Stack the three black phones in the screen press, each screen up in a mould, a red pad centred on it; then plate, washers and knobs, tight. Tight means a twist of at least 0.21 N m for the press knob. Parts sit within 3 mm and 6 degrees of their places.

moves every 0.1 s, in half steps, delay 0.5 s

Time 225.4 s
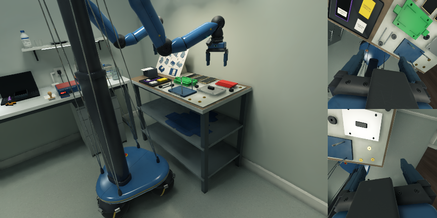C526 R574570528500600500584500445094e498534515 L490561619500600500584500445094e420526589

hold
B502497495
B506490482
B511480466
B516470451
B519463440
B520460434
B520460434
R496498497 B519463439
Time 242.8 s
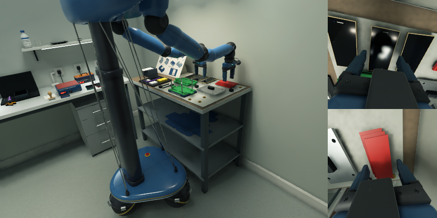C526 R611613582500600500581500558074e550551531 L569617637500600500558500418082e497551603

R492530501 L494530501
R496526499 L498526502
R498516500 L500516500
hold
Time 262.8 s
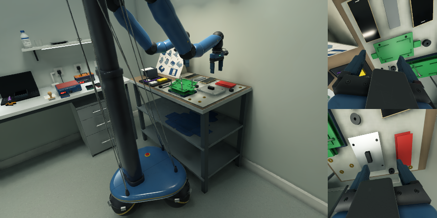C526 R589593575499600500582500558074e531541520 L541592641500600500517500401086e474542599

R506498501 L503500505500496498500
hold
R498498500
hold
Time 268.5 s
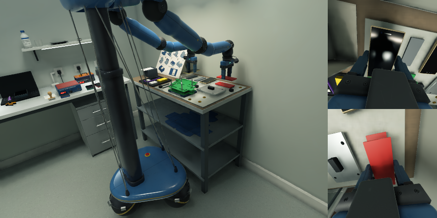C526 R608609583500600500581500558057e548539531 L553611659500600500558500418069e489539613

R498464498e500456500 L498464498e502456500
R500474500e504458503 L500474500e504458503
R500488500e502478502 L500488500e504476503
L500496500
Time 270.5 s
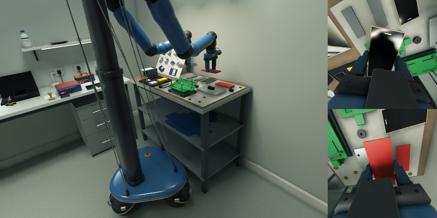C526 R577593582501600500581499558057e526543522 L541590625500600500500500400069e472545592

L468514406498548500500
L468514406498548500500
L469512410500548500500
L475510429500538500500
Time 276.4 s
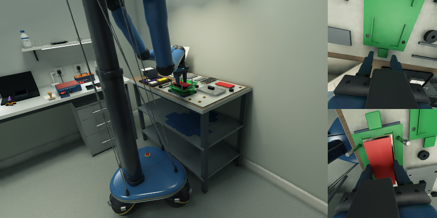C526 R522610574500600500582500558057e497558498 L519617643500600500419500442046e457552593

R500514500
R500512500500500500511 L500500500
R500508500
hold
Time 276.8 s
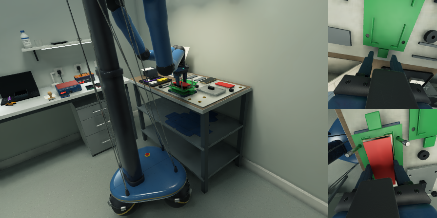C526 R522610574500600500582500558057e497558498 L519617643500600500419500442046e457552593

hold
hold
hold
hold
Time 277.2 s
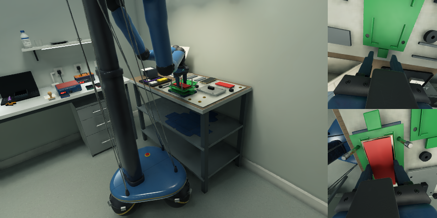C526 R523613574500600500582500558057e497558498 L519617643500600500419500442046e457552593

hold
hold
R505478505
R512458512500500500478
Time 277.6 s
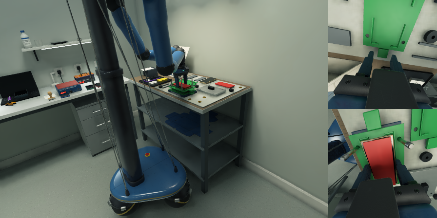C526 R523613574500600500582500558068e497558498 L519617643500600500419500442046e457552593

R527452524
R541460539
R555476553
R565494561
R569510563
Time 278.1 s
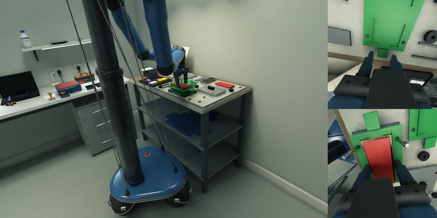C526 R523610575500600500582500558068e497558499 L519617643500600500419500442046e457552593

R565524563
R555542553
R544556541
R530552527
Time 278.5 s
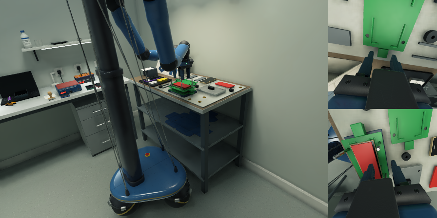C526 R533603584500600500582500558046e502555509 L519617643500600500419500442046e457552593

R516536517
R505520507
hold
R500500500
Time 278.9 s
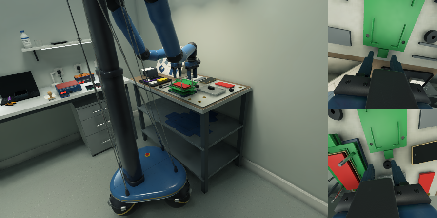C526 R547610596499600499582501558046e511547524 L519617643500600500419500442046e457552593

hold
R500502500 L500502500
R496512499 L496512499
R494522499500498500500 L494524499
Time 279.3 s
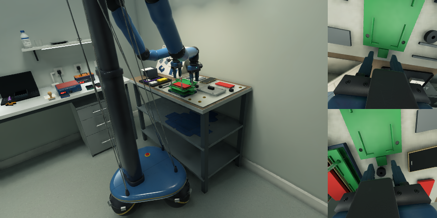C526 R550617600500600500582500558046e515542530 L519617643500600500419500442046e457552593

R496526499 L494528499
R498524500 L498526500
R498516500 L500516500
hold
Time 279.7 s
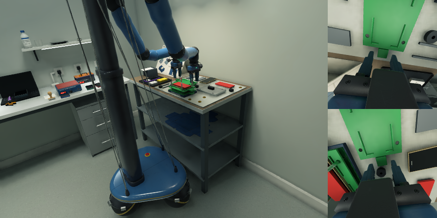C526 R550618600500600500582500558046e515542530 L519617643500600500419500442046e457552593

hold
R500498500500500500472 L498498498500500500472
hold
L500500500
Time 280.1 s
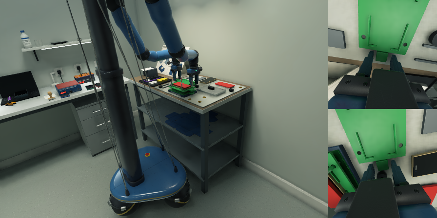C526 R549623600500600500581500558046e515541531 L518623643500600500419500442046e457552593

hold
hold
hold
hold
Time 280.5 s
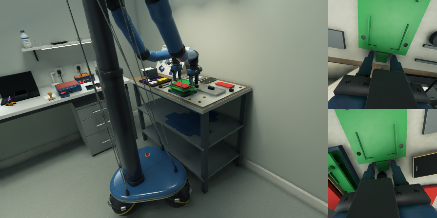C526 R549623600500600500581500558046e515541531 L518623642500600500419500442046e457552593

hold
R499478496 L497476493
R498452490 L498452490
R497428483 L497428483
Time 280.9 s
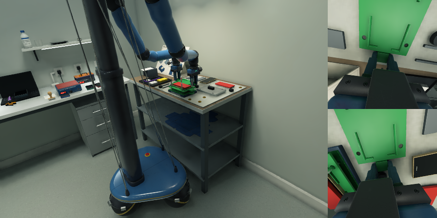C526 R549623600500600500581500559029e515541531 L518623643500600500419500442029e457552593

R493412479 L495412479
R494406477 L494406475
R492412472 L493412469
R489434456 L491434454
R485456439 L487458437
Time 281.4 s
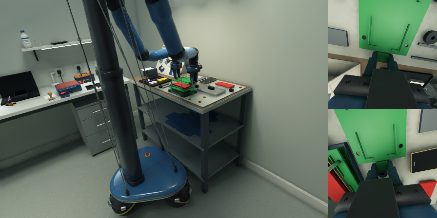C526 R549617598500600500581500559029e514543528 L518617641500600500419500442029e456553592

R482478422 L484478419
R478492409 L480492406
R475498403 L479498400
R476500405 L479502400
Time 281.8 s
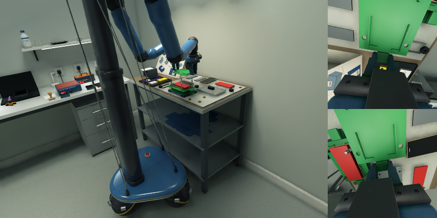C526 R547597592500600500581500559029e512548522 L517597635500600501419500442029e454554589

R478504409 L480506406
R478510418 L483512412
R483516439 L488518433
R490520462 L493520456
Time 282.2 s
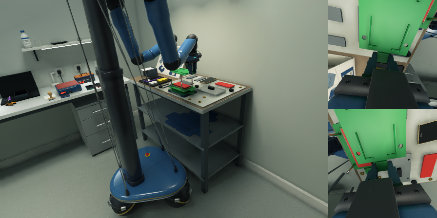C526 R543593575500600500581500559029e506554509 L513593618500600501419500442029e447557581

R495514483 L499514480
L501506492
hold
hold
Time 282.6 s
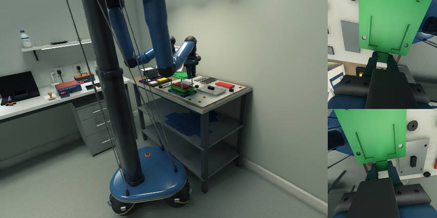C526 R539595555500600500581500559029e498559493 L508595598500600500419500442029e437559573

R497504504 L504506501
R499512504 L506512501
R499518504 L506516501
R498522502 L504522499
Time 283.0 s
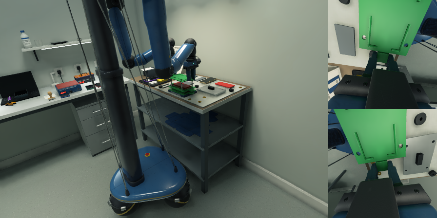C526 R538597552500600500581500559029e495559488 L507597594500600500419500441029e434559572

R498536502 L504536499
R497548504 L504548499
R497546504 L504546499
R497536504500500498513 L502536498500500498513
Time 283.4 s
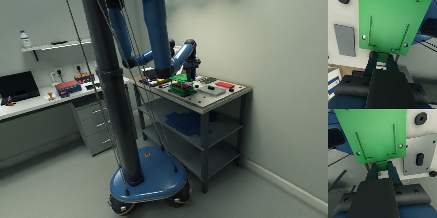C526 R538599552500600500581500559029e495559488 L507599595500600500419500442029e433559572

R498520502 L502520498
hold
hold
hold
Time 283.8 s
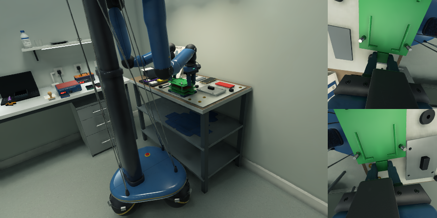C526 R538607552500600500581501558029e494559486 L507607595499600500418499442029e432559571

hold
hold
hold
hold
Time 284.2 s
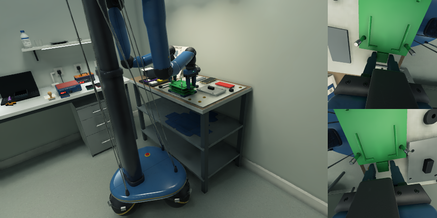C526 R538611552500600500581500558042e494559486 L507611595500600500419500442039e431559571

hold
L502500500
hold
hold
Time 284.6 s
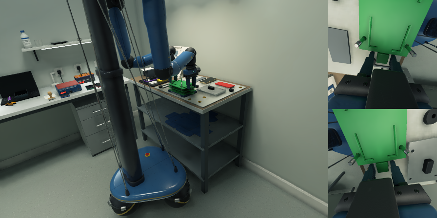C526 R538611552500600500581500558042e494559486 L508611595500600500418500442042e431559571

L500500500
hold
hold
R507476505 L502476500500498500500
R519452509500500500532 L506448503500496500540
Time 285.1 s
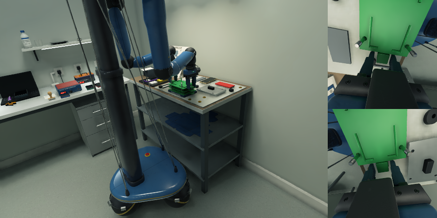C526 R538611552500600500581500558042e494559486 L508611595500600500418500442042e432559571

R542442519 L517428507500490500540
R562444528 L531422509500480502540
R577448536 L548438516500470502540
R583452539 L564460520500462500531
R585456540 L579472526500452500500
R583456537 L589472528500444500500
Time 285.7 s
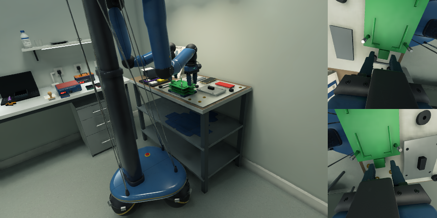C526 R541604553500600500581500558042e495559488 L509604595500600500420500440042e433559571

R583454537 L591466528500442500500
R583454537 L589460528500444500500
R583454539 L587456528500446498500
R583454539 L585452527500446498500
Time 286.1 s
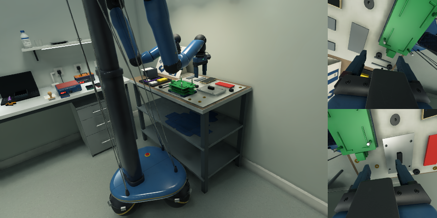C526 R558593561500600500581500558074e506556500 L521592599500600500437500422082e446558575

R583454539 L587456528500446500500
R581456537 L589460528500444500500
R581456537 L591466528500444498500
R576458534 L591468528500444498500
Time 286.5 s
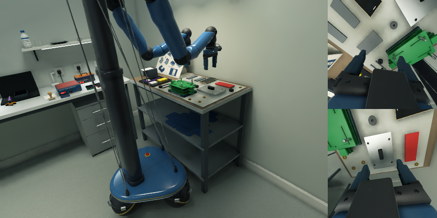C526 R576583569500600500581500558074e521549513 L541584605499600500476500403086e466551582

R558466527 L587470528500444498500
R540476518 L581472525500448498500
R519488509 L566478520500458498500
L545482513500472498500
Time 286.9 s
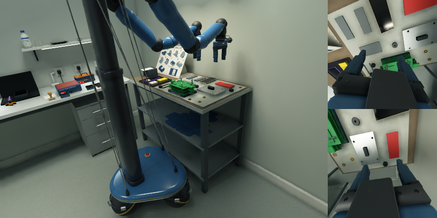C526 R595574578500600500581500558074e536536524 L560575611499600500518500402086e484538587

L523490508500486498500
R498498500
hold
L500500500500500500500
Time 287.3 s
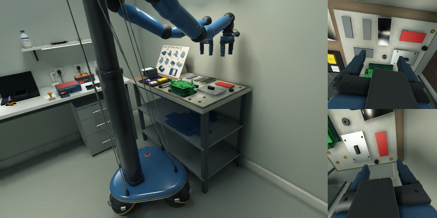C526 R606567583500600500581500558074e546522531 L579569617500600499555500417086e501519593

hold
hold
hold
hold
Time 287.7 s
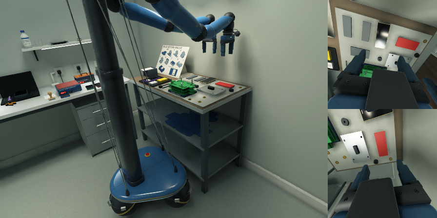C526 R606567583500600500581500558074e547521531 L583567618500600499563499422086e507508595

R498498498 L498500498
L496498497
L498498498
hold
hold
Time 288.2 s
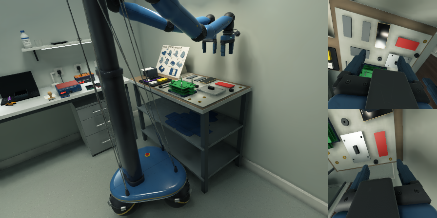C526 R607567583500600500581500558074e547521531 L583567618500600499563500423086e507508595

hold
R500502500 L498502500
R500508500e502510498 L498508500e498512500
R500518498e500522498 L500518500e500524500
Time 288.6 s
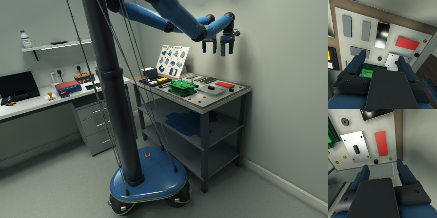C526 R606567583500600500581500558074e547521531 L583567618500600499563500422086e507509594

R500530498e500532498 L500530500e500532500
R500538500e500538500 L500538500e500538500
R500548500e500542500 L500548500e500542500
R500552500e500544498 L500554500e500544500
R500548500e500544498 L500548500e500544500
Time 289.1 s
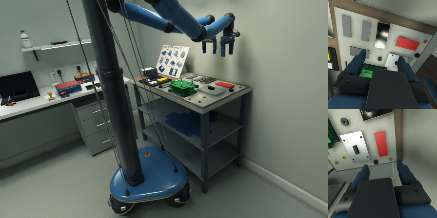C526 R606569583500600500581500558074e547522531 L583569618500600499563500422086e507510594

R498546500e500544500 L500544500e500544500
R498542500e500544500 L500542500e500544500
R500540500e500542500 L500542500e498544500
R500540500e500542500 L500542500e498544500
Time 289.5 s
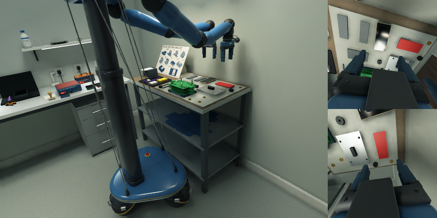C526 R607578583500600500581500558074e547530531 L583578618500600499563500422086e507518594

R500542500e500542500 L500540500e498544498
R500542500e500544500 L498540500e498544498
R500540500e500542500 L498542500e500544498
R500540500e500542500 L500540500e500542500
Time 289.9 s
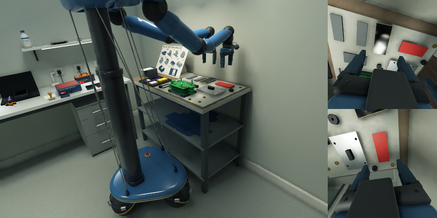C526 R606587583500600500581500558074e547540531 L583587618500600499563500422086e507527594

R498542500e500544500 L500540500e500544500
R498542500e500544498 L500542500e500544498
R500542500e500542498 L500544500e500544498
R500542500e500542498 L500542500e500544498
